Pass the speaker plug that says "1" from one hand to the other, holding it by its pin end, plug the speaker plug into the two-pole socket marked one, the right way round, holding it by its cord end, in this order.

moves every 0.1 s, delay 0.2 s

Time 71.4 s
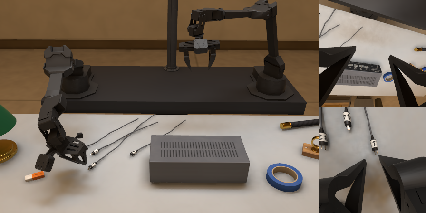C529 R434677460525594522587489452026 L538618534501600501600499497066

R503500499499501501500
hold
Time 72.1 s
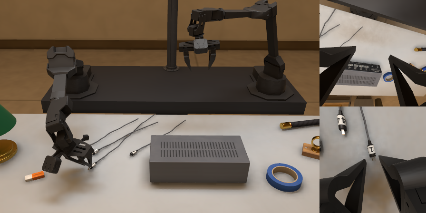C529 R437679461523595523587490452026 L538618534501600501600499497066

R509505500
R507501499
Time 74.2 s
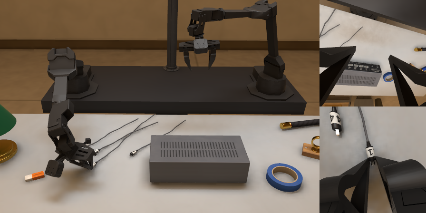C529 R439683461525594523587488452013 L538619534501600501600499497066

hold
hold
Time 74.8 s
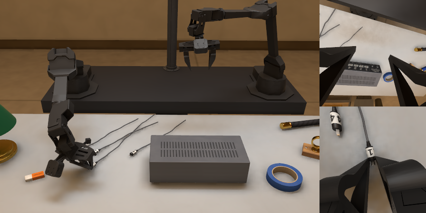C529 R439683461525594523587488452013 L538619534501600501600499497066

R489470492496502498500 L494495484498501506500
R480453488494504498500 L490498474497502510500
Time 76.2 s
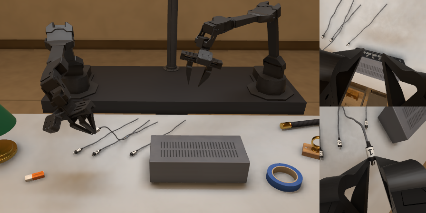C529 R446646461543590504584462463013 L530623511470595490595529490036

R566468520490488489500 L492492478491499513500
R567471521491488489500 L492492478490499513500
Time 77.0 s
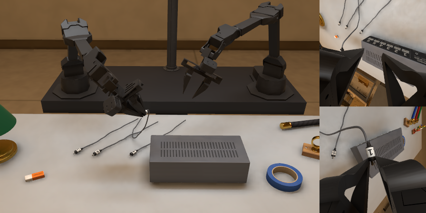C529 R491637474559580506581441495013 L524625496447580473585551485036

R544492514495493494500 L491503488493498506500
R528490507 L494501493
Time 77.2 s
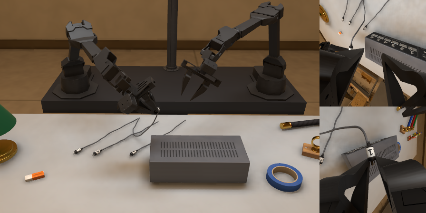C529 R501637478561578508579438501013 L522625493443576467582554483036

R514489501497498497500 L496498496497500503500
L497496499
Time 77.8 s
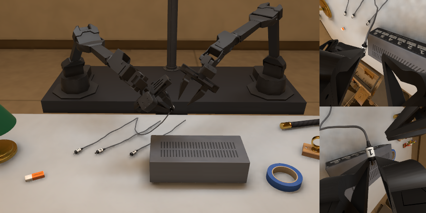C529 R512638482564577510576436508013 L520628490440571462580557482036

hold
hold
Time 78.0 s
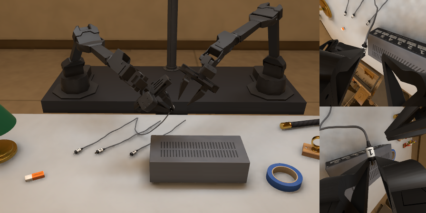C529 R512638482564577510576436508013 L520628490440571462580557482036

hold
L499495500
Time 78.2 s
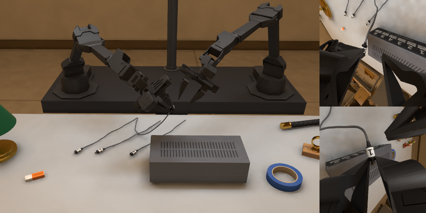C529 R512638482564577510576436508013 L520628490440571462580557482036

hold
hold
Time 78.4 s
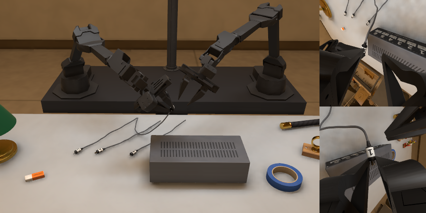C529 R512638482564577510576436508013 L520628490440571462580557482036

hold
hold
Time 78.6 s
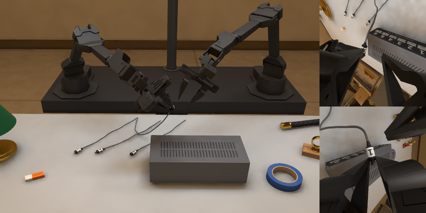C529 R512638482564577510576436508013 L520628490440571462580557482036

hold
hold
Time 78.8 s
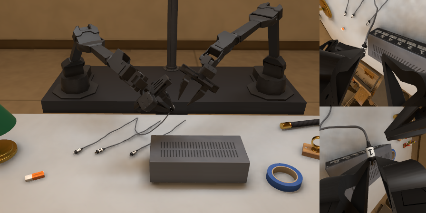C529 R512638482564577510576436508013 L520628490440571462580557482036

hold
hold
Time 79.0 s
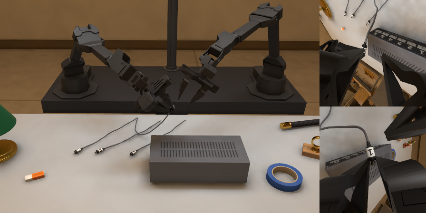C529 R512638482564577510576436508013 L520628490440571462580557482036

L489491496498502501488
L481489493497503500500
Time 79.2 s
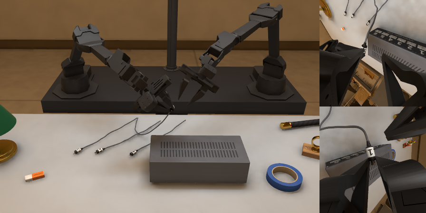C529 R512638482564577510576436508013 L520628490440571462580557482036

L475487492497504500500
L475487494497505500500
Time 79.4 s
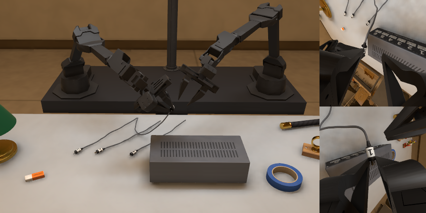C529 R512638482564577510576436508013 L520628490440571462580557482036

L480488496
L487489497
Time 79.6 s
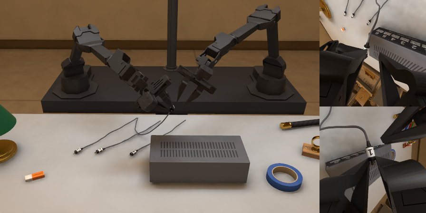C529 R512638482564577510576436508013 L516628488441571463580556480024

L492488497
L495488498498501501500
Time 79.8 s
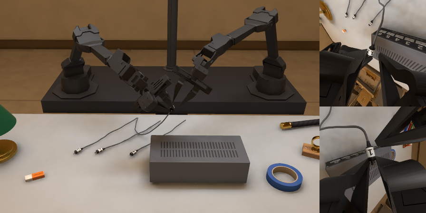C529 R512638482564577510576436508013 L513628488440572464580556478024

hold
hold
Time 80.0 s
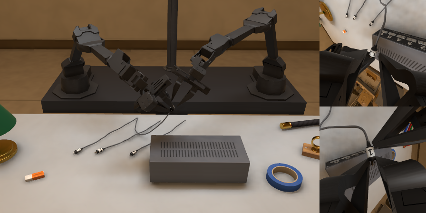C529 R512638482564577510576436508013 L512628488440572464580555477024

L493493496499500503500
L490498494499499504500
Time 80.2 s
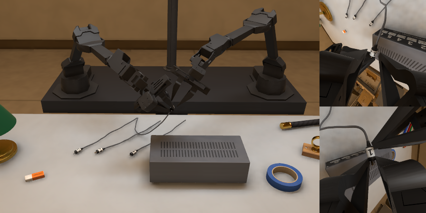C529 R512638482564577510576436508013 L512628487440572465580555477024

L489499494
L490496494499499504500
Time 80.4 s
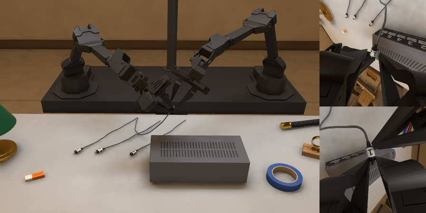C529 R512638482564577510576436508013 L512628487440572465580555477024

L492492496498499504500
hold
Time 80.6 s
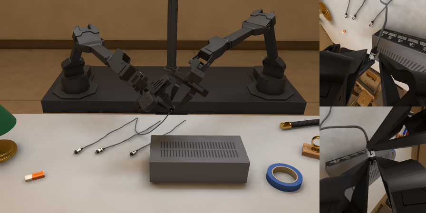C529 R512638482564577510576436508013 L511631487440572465580556478024

hold
hold
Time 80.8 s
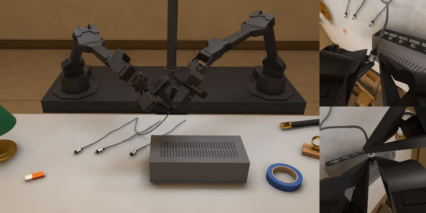C529 R512638482564577510576436508013 L510632486440572465580556478024

L499488501498500500500
L501487502498500499500
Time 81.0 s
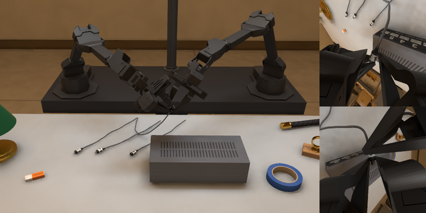C529 R512638482564577510576436508013 L509631486439571464579557478024

L501487503
L500486502497500500500
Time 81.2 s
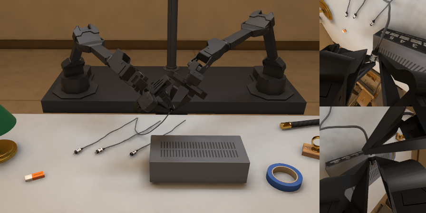C529 R512638482564577510576436508013 L509631486440571464580557479024

hold
hold
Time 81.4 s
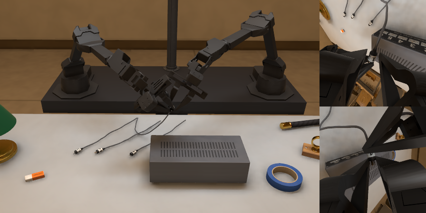C529 R512638482564577510576436508013 L510632486441573464581555479024

L499484502498501502476
hold
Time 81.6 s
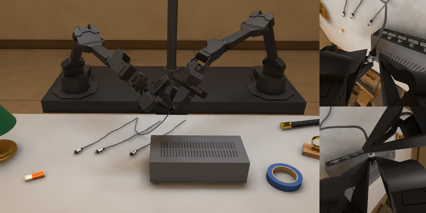C529 R512638482564577510576436508013 L510632486442573464581554479024

hold
hold
L499484501498500502500
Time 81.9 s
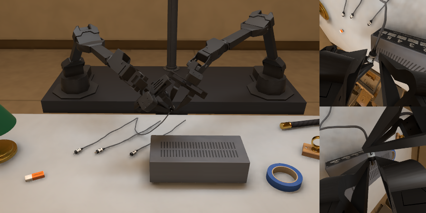C529 R512638482564577510576436508013 L510632486442573464581554478024

hold
hold
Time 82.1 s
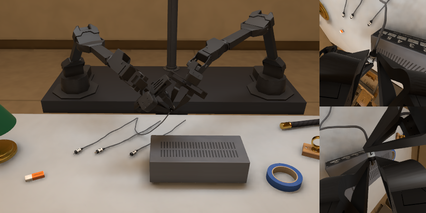C529 R512638482564577510576436508013 L510632486442573464581554478013

hold
hold
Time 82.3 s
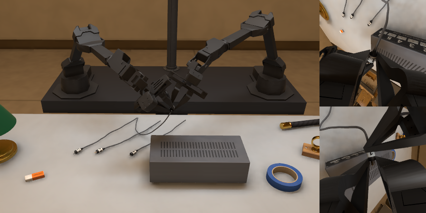C529 R512638482564577510576436508013 L510632486442573464581554478013

hold
hold
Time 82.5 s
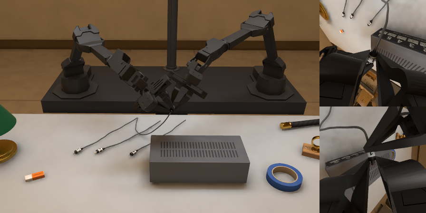C529 R512638482564577510576436508013 L510632486442573464581554478013

hold
hold
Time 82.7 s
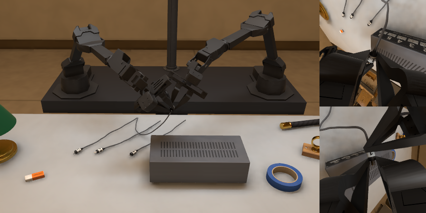C529 R512638482564577510576436508013 L510632486442573464581554478013

hold
hold
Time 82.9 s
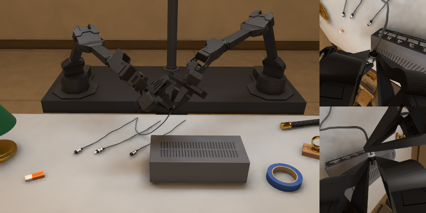C529 R512638482564577510576436508013 L510632486442573464581554478013

R501490499498500498515
hold
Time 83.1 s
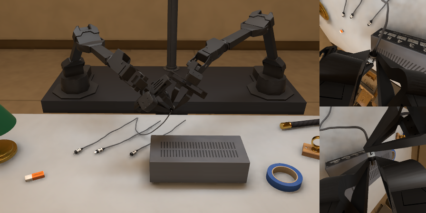C529 R512638482564577510576436508013 L510632486442573464581554478013

hold
hold
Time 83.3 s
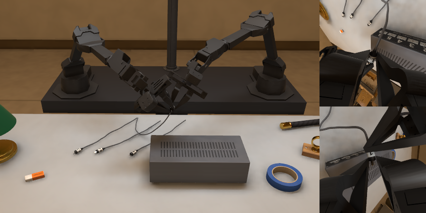C529 R512638482564577510576436508016 L510632486442573464581554478013

hold
R497483497
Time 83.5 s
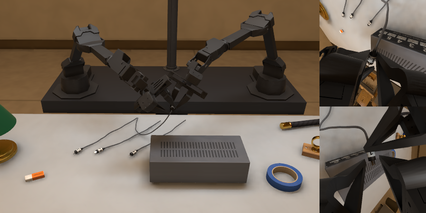C529 R512638482564577510576436509028 L510632486442573464581554478013

R489473494
R479460492
